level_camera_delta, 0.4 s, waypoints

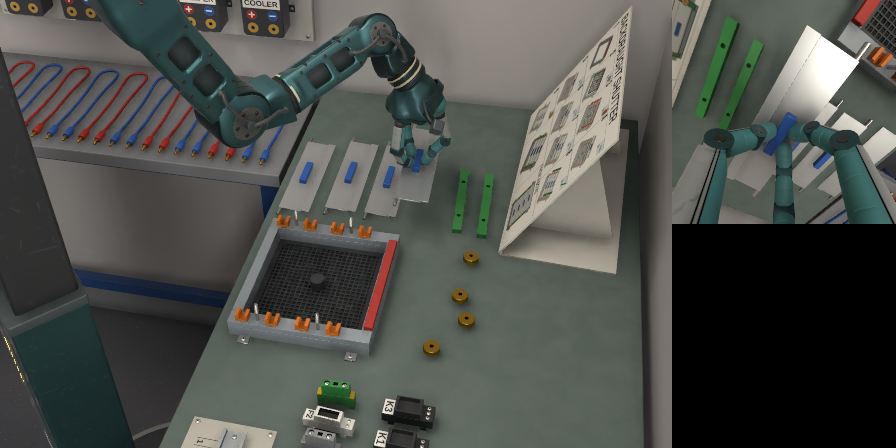R 103 918 1224, 2 100 0, -98 1 21, 14, tips 0 -18 152, 12 7 150, -12 7 150. Base. Camera 1022, -2 66 75, 100 4 0

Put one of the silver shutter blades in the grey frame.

R460500414500502502486t500507497i496498498m504498498 B500500500
